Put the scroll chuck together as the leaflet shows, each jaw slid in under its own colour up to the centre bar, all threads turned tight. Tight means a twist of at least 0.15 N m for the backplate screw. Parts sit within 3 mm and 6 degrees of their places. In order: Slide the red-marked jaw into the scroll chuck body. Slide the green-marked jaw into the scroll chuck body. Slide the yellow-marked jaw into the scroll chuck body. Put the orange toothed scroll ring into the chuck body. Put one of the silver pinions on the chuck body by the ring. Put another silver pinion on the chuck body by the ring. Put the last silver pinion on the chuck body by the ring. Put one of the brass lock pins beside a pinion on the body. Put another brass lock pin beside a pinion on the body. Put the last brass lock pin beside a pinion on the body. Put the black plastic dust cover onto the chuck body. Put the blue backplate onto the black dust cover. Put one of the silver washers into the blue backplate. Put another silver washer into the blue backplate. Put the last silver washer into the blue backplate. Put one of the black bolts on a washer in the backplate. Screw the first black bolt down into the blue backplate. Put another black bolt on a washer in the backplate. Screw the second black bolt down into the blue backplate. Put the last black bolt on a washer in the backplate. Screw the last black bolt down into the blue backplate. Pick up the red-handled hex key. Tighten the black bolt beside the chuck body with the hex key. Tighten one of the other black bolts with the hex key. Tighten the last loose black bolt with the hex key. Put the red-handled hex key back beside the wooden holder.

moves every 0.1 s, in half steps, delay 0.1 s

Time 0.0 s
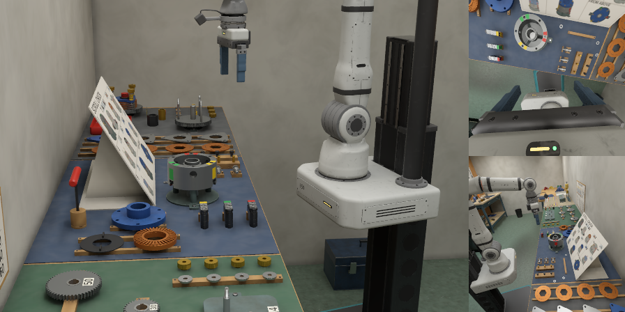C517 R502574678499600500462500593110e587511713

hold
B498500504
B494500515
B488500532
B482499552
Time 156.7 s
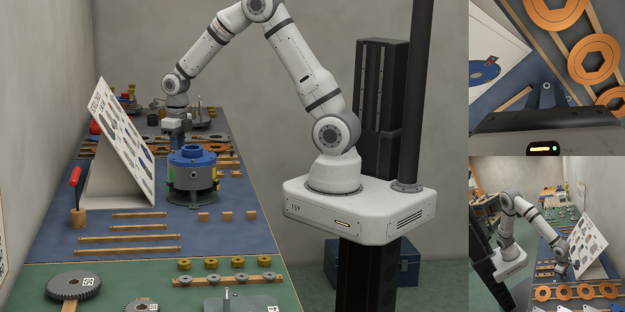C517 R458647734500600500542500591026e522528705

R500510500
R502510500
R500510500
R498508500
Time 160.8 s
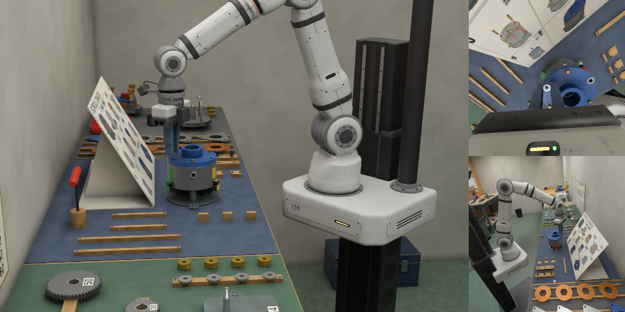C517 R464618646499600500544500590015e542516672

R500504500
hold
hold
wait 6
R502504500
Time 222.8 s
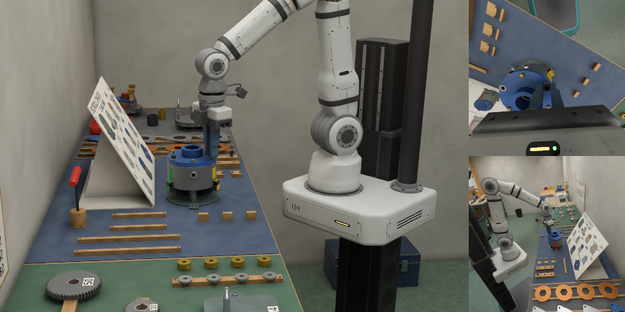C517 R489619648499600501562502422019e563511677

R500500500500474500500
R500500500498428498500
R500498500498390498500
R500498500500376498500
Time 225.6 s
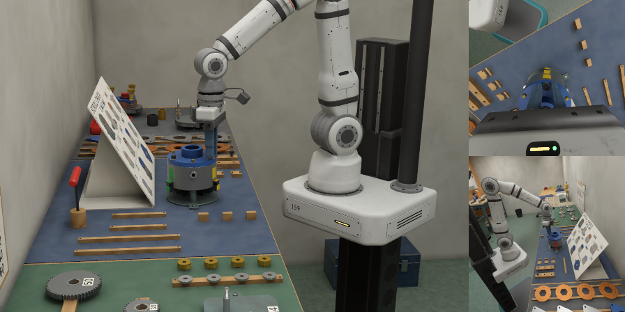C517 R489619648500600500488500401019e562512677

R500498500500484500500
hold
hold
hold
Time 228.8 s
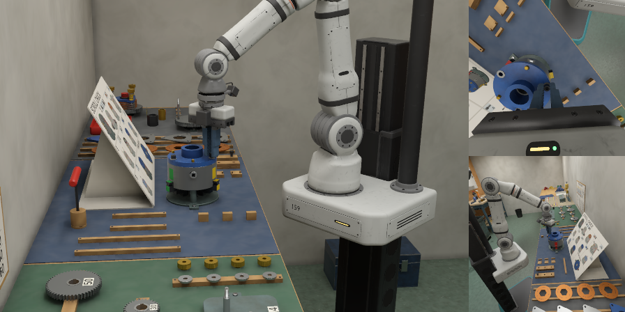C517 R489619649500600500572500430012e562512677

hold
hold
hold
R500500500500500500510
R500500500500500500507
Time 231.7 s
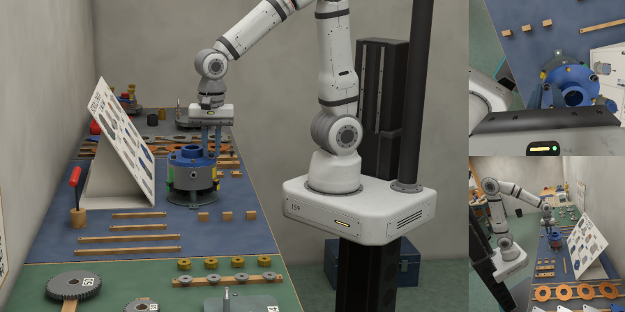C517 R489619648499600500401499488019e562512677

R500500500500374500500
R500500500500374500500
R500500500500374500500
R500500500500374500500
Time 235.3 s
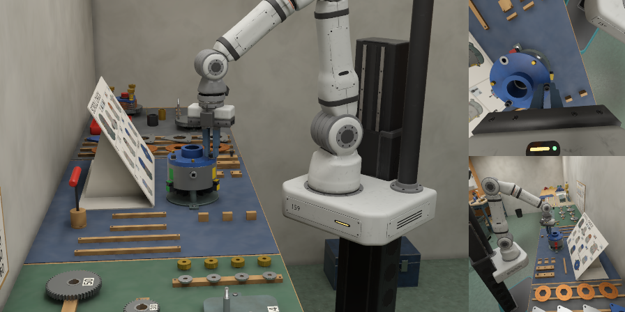C517 R489620648500600500594500466012e562512677

R500500500500600500500
R500500500500552500500
R500500500500516500500
hold
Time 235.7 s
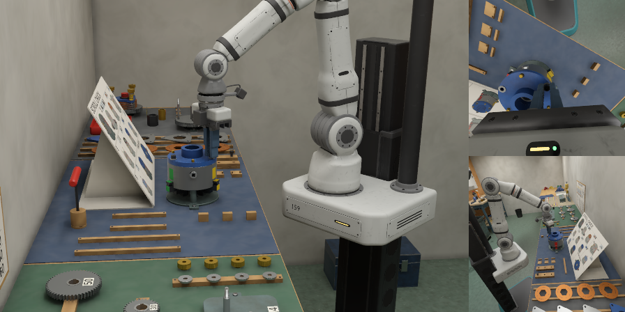C517 R489620648500600500561500421012e562512677

hold
R500500500500500500510
R500500500500500500507
hold
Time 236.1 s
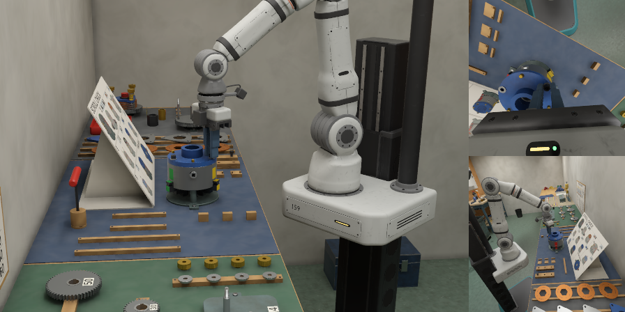C517 R489620648500600500561500421022e562512677

hold
R500500500500490500500
R500500500500450500500
R500500500500406500500
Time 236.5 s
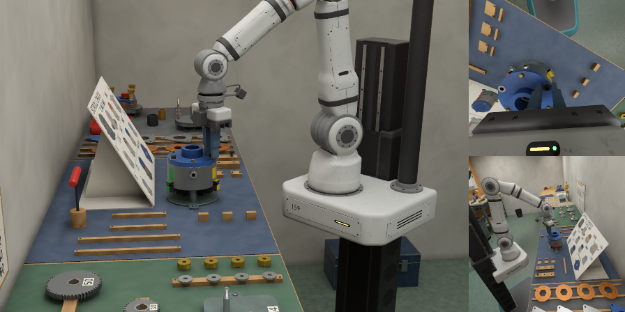C517 R489620648500600500565500424019e562512677

R500498500500380500500
R500498500500374500500
R500500500500374500500
R500500500500374500500
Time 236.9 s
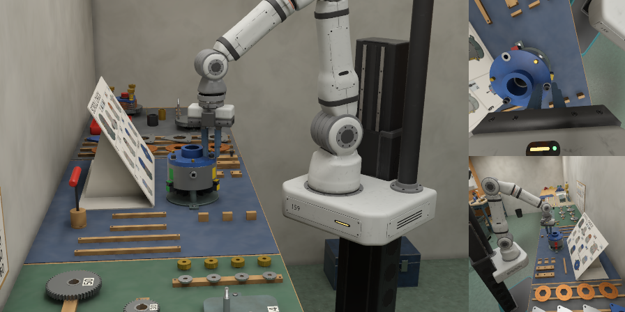C517 R489619648499600500600501496019e562512677

R500500500500374500500
R500500500500374500500
R500500500500374500500
R500500500500374500500
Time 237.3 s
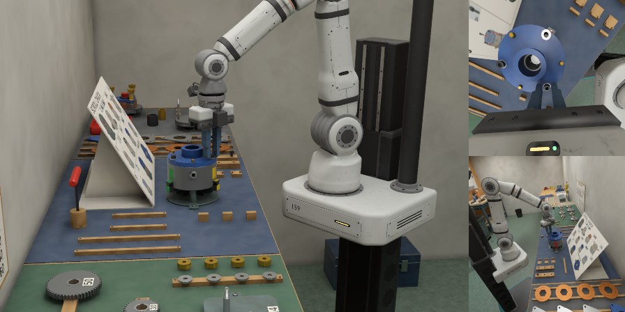C517 R489620648499600500567500574019e562512677

R500500500500374500500
R500500500500374500500
R500500500500374500500
R500500500500374500500
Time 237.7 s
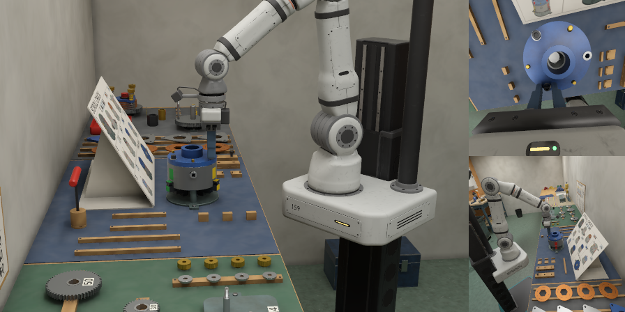C517 R489620648499600500486500599019e562512677

R500498500500374500500
R500498500502374500500
R500500500502372500500
R500500500500372500500
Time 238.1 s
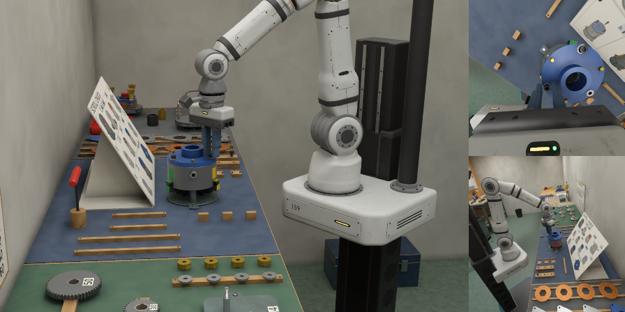C517 R489619648499600500415499552019e562512677

R500500500500374500500
R500500500500374500500
R500500500500374500500
R500500500500374500500
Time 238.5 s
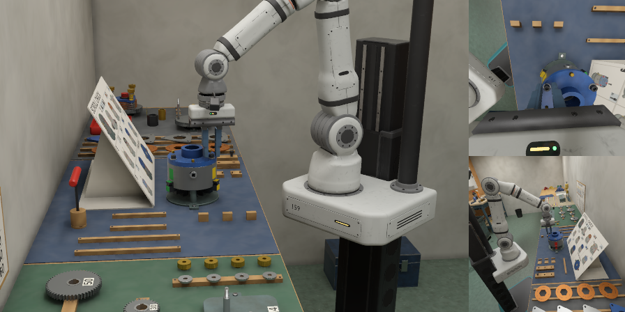C517 R489620648499600500406499467019e562512677

R500500500500374500500
R500500500500374500500
R500500500500374500500
R500498500500382500481
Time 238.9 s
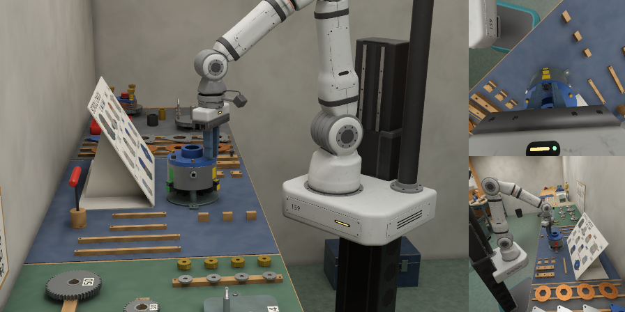C517 R489620648500600500476500403019e562512677

R500498500500422500500
R500500500500468500500
hold
R500500500500508502500
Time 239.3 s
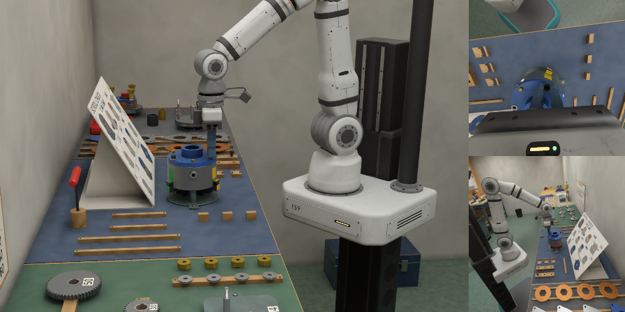C517 R489619649500600500510500401012e562512677

R500500500500550500500
R500500500500594500500
R500500500500620500500
R500500500500626500500
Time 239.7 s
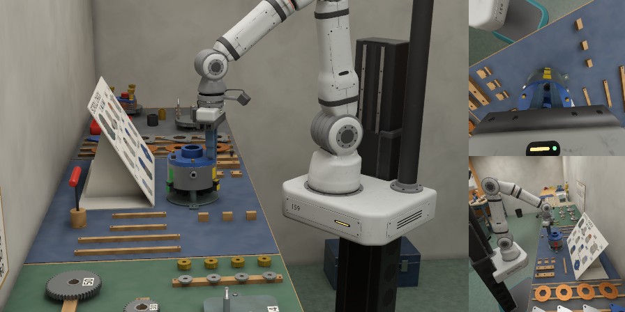C517 R489620648500600500458500409012e562512677

R500500500500626500500
R500500500500626500500
R500500500500626500500
R500500500500626500500
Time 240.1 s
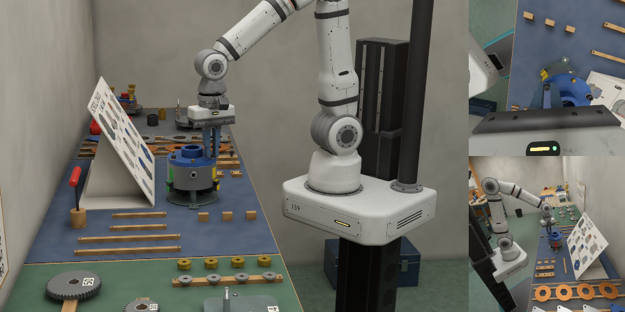C517 R489620648500600500407500464012e562512677

R500500500500626500500
R500500500500622500500
R500500500500594500500
R500500500500564500500
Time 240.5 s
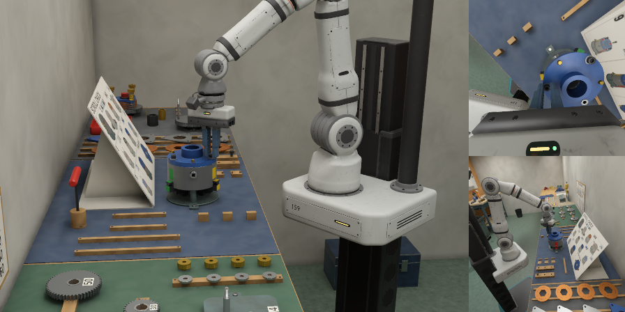C517 R489620648500600500412500547012e562512677

R500500500500546500500
R500500500500542500500
R500500500500540500500
R500500500500546500500
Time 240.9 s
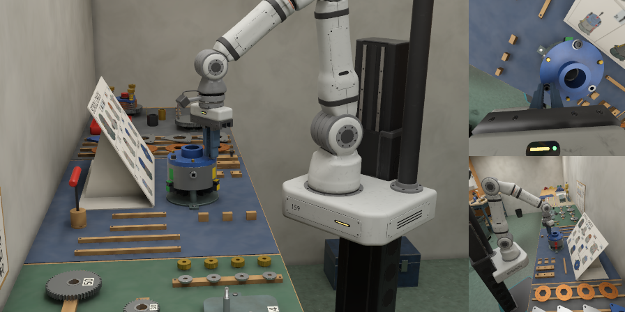C517 R489620648500600500432500573012e562512677

R500500500500574500500
R500500500500604500500
R500500500500622500500
R500500500500626500500
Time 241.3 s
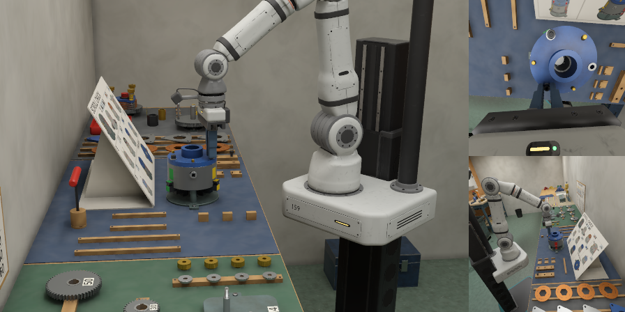C517 R489620648499600500482500598012e562512677

R500500500500626500500
R500500500500626500500
R500500500500626500500
R500500500500626500500
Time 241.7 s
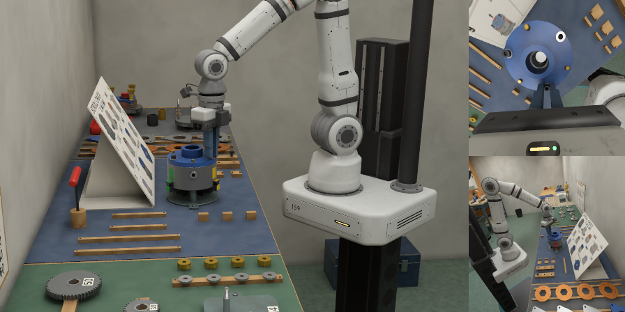C517 R489620649499600500565500576012e562512677

R500500500500626500500
R500500500500626500500
R500500500500626500500
R500500500500628500500
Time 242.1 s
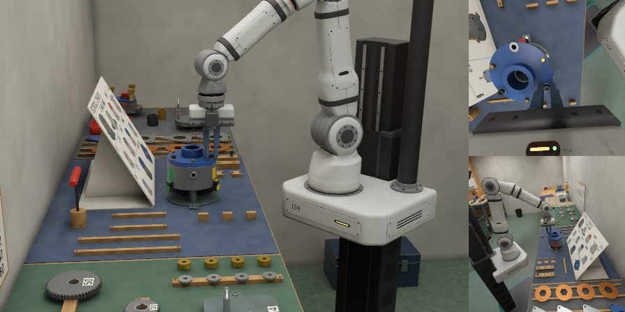C517 R489620649499600500600501499012e562512677

R500500500500628500500
R500500500500618500500
R500500500500576500500
R500500500500532500500
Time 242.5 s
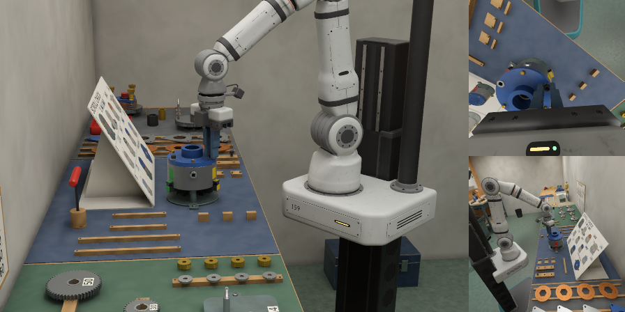C517 R489620649499600500566500425012e562512677

hold
hold
R500500500500500500510
R500500500500500500508
hold
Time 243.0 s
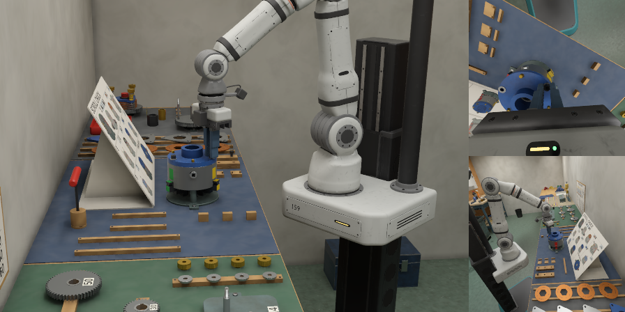C517 R489620649499600500561500421012e562512677

hold
R500498500
R500488500
R500476500
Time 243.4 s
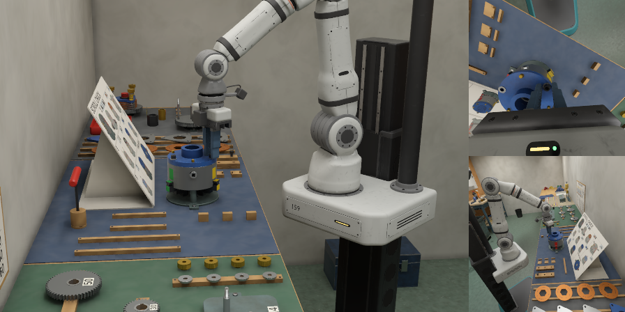C517 R489620648499600500561500421020e562512677

R500466504500494500500
R501464510500486500510
R503472529500470500500
R506484549500450500500
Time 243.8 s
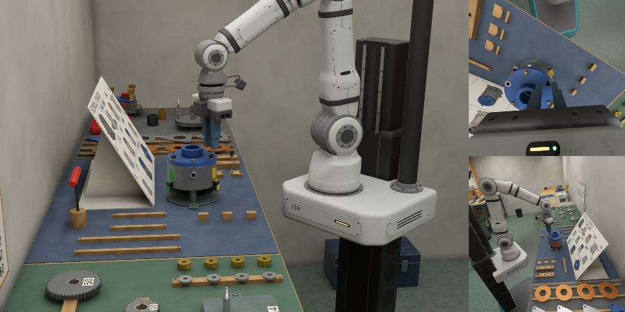C517 R489613650499600500566500425024e565511678

R509498574500430500500
R511508592500414500500
R513518604500402500500
R515522609500394500500
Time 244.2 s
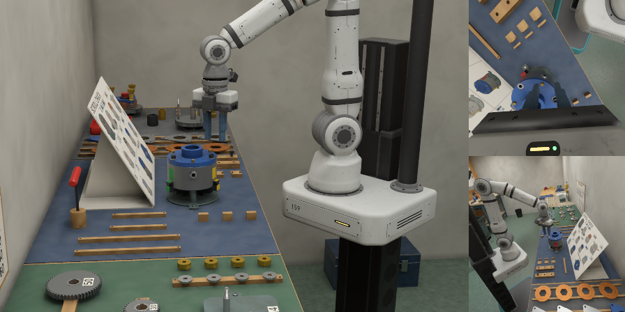C517 R491614668499600499597501476030e572511681

R515526611502392500500
R514528613502392500500
R514530613502392500500
R513532610502392500500
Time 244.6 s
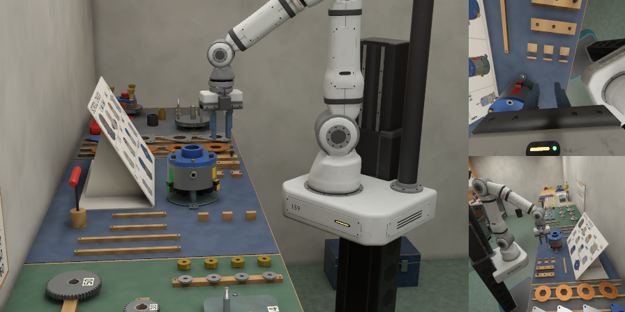C517 R494618688500600499592501540030e573511681

R513534610502392500500
R513534608502392500500
R513534604502398500500
R512534598502408500500
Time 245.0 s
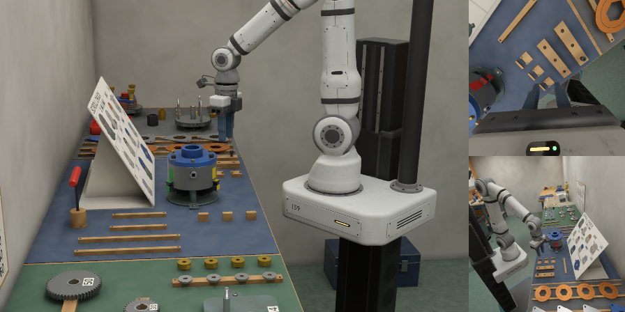C517 R497625709500600499540501592030e568511683

R509534590502424500500
R508532582502438500500
R508528567502454500500
R507522555502466500500
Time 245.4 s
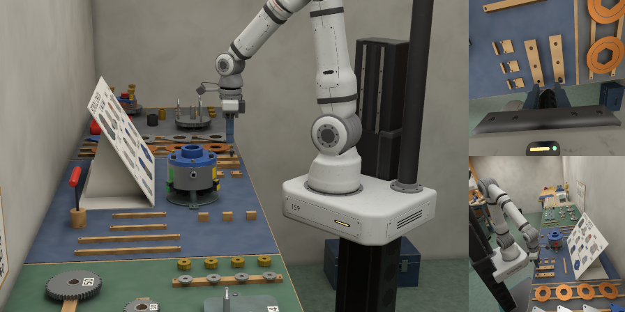C517 R499632727500600499491501600030e560512689

R506516537502478500500
R503510523502486500500
R501506510
R500502504500498500500
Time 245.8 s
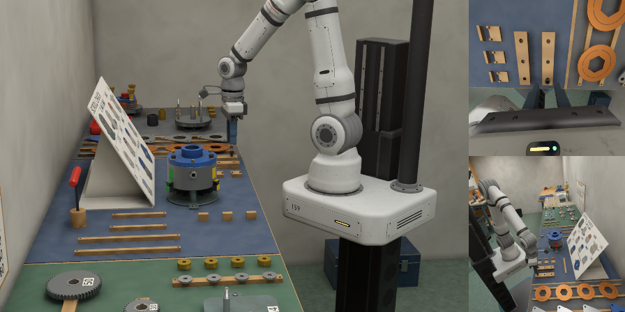C517 R500635734499600500476500597030e556513694

hold
hold
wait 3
R500508500500500500494
R500518500
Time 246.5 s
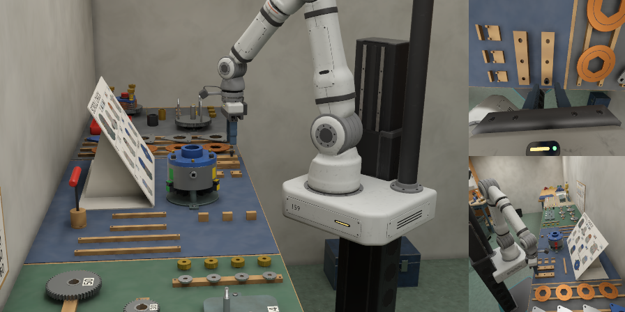C517 R500635734499600500476500597030e555513694

R500530500
R500534500
R500530498
R500520500
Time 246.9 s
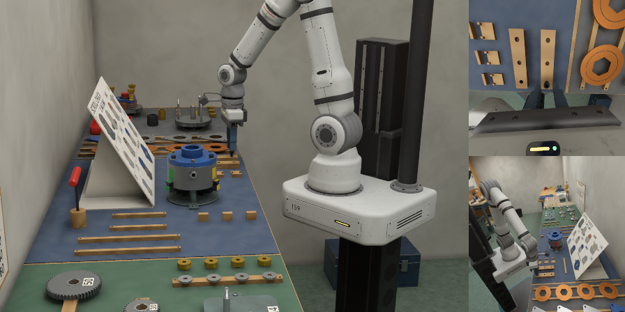C517 R500641734499600500476500597024e552514697

R500510500
hold
hold
R500500498500500500476
hold
